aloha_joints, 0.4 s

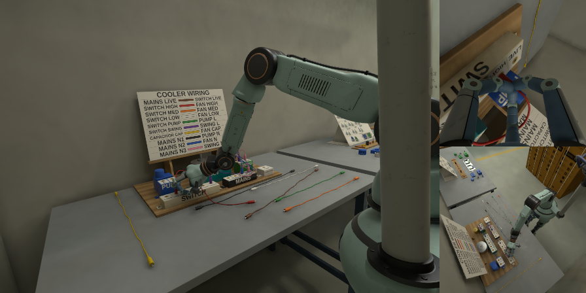R joints -13 54 96 138 39 -160, 646 264 877, 63 59 -50, 41 30 86, 0, tips 0 -7 130, 8 2 135, -8 3 134. Torso joints 299. Base. Camera -175 567 1227, 82 -53 -22, -55 -83 -6
[-0.223, 0.939, 1.675, 2.411, 0.682, -2.784, 0.00, 0.000, -0.007, 0.130, 0.008, 0.002, 0.135, -0.008, 0.003, 0.134, 0.299, 0.000, 0.000, 0.000]

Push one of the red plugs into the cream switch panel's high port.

[-0.224, 0.964, 1.651, 2.408, 0.673, -2.781, 0.04, 0.000, 0.001, 0.124, -0.014, -0.008, 0.115, 0.013, -0.007, 0.115, 0.299, 0.000, 0.000, 0.000]
